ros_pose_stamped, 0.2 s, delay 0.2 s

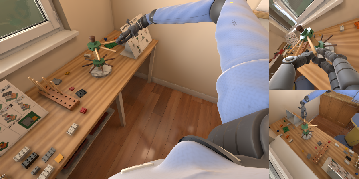R 970 -273 239, 0 90 -43, 68 -32 -66, 0, tips 0 -10 175, 15 14 178, -15 2 174. Base. Camera 128 -38 687, 59 -26 -76, -40 -91 0
pose: {position: {x: 0.9701, y: -0.2729, z: 0.2388}, orientation: {x: -0.787, y: -0.311, z: -0.195, w: 0.495}}
gripper: {position: 0.0000}
thumb: {thumb_x: 0.0000, thumb_y: -0.0102, thumb_z: 0.1755}
index: {index_x: 0.0152, index_y: 0.0140, index_z: 0.1782}
middle: {middle_x: -0.0152, middle_y: 0.0025, middle_z: 0.1744}
base: {forward: 0.0000, left: 0.0000, turn_left: 0.000}

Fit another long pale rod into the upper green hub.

pose: {position: {x: 0.9700, y: -0.2701, z: 0.2378}, orientation: {x: -0.787, y: -0.311, z: -0.195, w: 0.496}}
thumb: {thumb_x: 0.0000, thumb_y: -0.0024, thumb_z: 0.1722}
index: {index_x: 0.0152, index_y: 0.0011, index_z: 0.1727}
middle: {middle_x: -0.0152, middle_y: -0.0007, middle_z: 0.1729}
base: {forward: 0.0000, left: 0.0000, turn_left: -0.001}
